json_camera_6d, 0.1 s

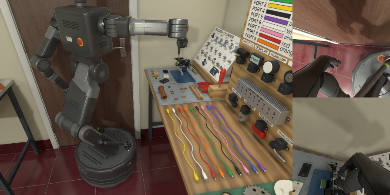R 247 -340 1423, 1 85 53, 25 -51 82, 2, tips 15 34 124, 16 57 126, 6 45 63, -10 43 56, -22 42 50. L -600 129 1579, 38 92 10, 71 -22 -67, 96, tips 15 12 123, 21 -106 124, 4 -106 125, -13 -107 122, -28 -104 102. Base. Camera 1484, 0 -84 -54
{"right": {"position": [0.247, -0.340, 1.423], "rotation": [-0.969, -0.120, 0.215, 0.245, -0.514, 0.822], "gripper": 0.002, "thumb": [0.015, 0.034, 0.124], "index": [0.016, 0.057, 0.126], "middle": [0.006, 0.045, 0.063], "ring": [-0.010, 0.043, 0.056], "little": [-0.022, 0.042, 0.050]}, "left": {"position": [-0.600, 0.129, 1.579], "rotation": [0.596, -0.327, 0.733, 0.706, -0.221, -0.673], "gripper": 0.096, "thumb": [0.015, 0.012, 0.123], "index": [0.021, -0.106, 0.124], "middle": [0.004, -0.106, 0.125], "ring": [-0.013, -0.107, 0.122], "little": [-0.028, -0.104, 0.102]}, "base": [0.000, 0.000, 0.000]}

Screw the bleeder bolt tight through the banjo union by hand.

{"right": {"position": [0.252, -0.356, 1.464], "rotation": [-0.999, 0.033, -0.026, -0.040, -0.530, 0.847], "gripper": 0.000, "thumb": [0.017, 0.051, 0.119], "index": [0.019, 0.040, 0.119], "middle": [0.006, 0.045, 0.063], "ring": [-0.011, 0.043, 0.055], "little": [-0.021, 0.041, 0.051]}, "left": {"position": [-0.600, 0.129, 1.579], "rotation": [0.596, -0.328, 0.733, 0.706, -0.222, -0.673], "gripper": 0.096, "thumb": [0.015, 0.012, 0.123], "index": [0.021, -0.106, 0.124], "middle": [0.004, -0.106, 0.125], "ring": [-0.013, -0.107, 0.122], "little": [-0.028, -0.104, 0.102]}, "base": [0.000, 0.000, 0.000]}
